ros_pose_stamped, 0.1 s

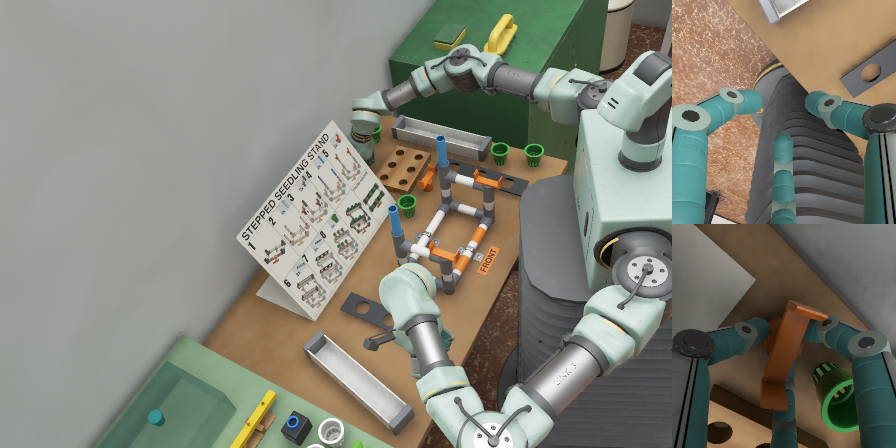R 657 -451 27, 33 -7 -94, -22 -98 0, 27, tips 0 -22 147, 18 11 147, -18 11 147. L 413 238 201, -2 0 -100, 80 -60 -2, 40, tips 0 28 146, 24 -14 147, -24 -14 147. Base. Camera 287 826 1329, 23 -62 -75, -97 -12 -20
right_pose: {position: {x: 0.6571, y: -0.4513, z: 0.0273}, orientation: {x: 0.979, y: -0.108, z: 0.172, w: 0.018}}
right_gripper: {position: 0.0269}
right_thumb: {thumb_x: 0.0000, thumb_y: -0.0222, thumb_z: 0.1467}
right_index: {index_x: 0.0184, index_y: 0.0106, index_z: 0.1468}
right_middle: {middle_x: -0.0180, middle_y: 0.0108, middle_z: 0.1469}
left_pose: {position: {x: 0.4127, y: 0.2384, z: 0.2005}, orientation: {x: -0.895, y: -0.446, z: 0.011, w: 0.003}}
left_gripper: {position: 0.0398}
left_thumb: {thumb_x: 0.0000, thumb_y: 0.0278, thumb_z: 0.1463}
left_index: {index_x: 0.0245, index_y: -0.0137, index_z: 0.1469}
left_middle: {middle_x: -0.0238, middle_y: -0.0144, middle_z: 0.1466}
base: {forward: 0.0000, left: 0.0000, turn_left: 0.000}

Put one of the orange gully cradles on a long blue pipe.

right_pose: {position: {x: 0.6572, y: -0.4513, z: 0.0271}, orientation: {x: 0.979, y: -0.108, z: 0.172, w: 0.018}}
right_gripper: {position: 0.0101}
right_thumb: {thumb_x: 0.0000, thumb_y: -0.0111, thumb_z: 0.1428}
right_index: {index_x: 0.0058, index_y: 0.0038, index_z: 0.1412}
right_middle: {middle_x: -0.0080, middle_y: 0.0043, middle_z: 0.1419}
left_pose: {position: {x: 0.4127, y: 0.2383, z: 0.2006}, orientation: {x: -0.895, y: -0.446, z: 0.011, w: 0.003}}
left_gripper: {position: 0.0397}
left_thumb: {thumb_x: 0.0000, thumb_y: 0.0274, thumb_z: 0.1464}
left_index: {index_x: 0.0244, index_y: -0.0135, index_z: 0.1469}
left_middle: {middle_x: -0.0239, middle_y: -0.0145, middle_z: 0.1466}
